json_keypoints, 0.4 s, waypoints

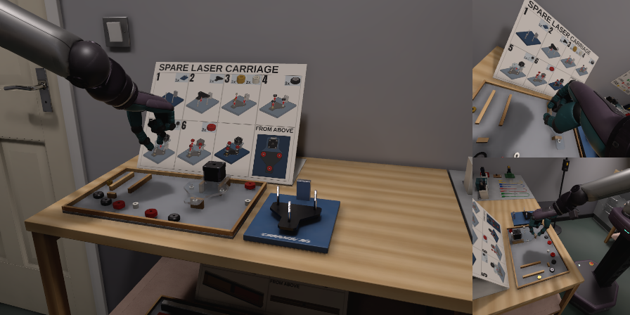R 625 53 134, 20 2 -98, 97 -16 20, 4, tips 15 33 123, 16 60 124, 6 43 73, -10 40 65, -21 39 59. Camera -26 -503 388, 83 46 -33, 48 -88 -2
{"arm": {"points": [600.0, 51.2, 251.0, 613.1, 55.2, 131.2, 636.0, 51.3, 135.9], "thumb": [15.5, 32.8, 123.1], "index": [15.8, 59.9, 124.3], "middle": [6.3, 43.1, 72.7], "ring": [-9.6, 40.2, 64.7], "little": [-21.3, 39.2, 58.6]}}

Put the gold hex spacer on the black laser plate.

{"arm": {"points": [619.8, 201.7, 185.8, 605.2, 198.9, 65.7, 636.0, 204.4, 65.9], "thumb": [14.7, 28.1, 124.0], "index": [14.9, 65.8, 125.2], "middle": [6.3, 43.1, 74.3], "ring": [-9.7, 40.1, 66.3], "little": [-21.3, 39.2, 59.5]}}
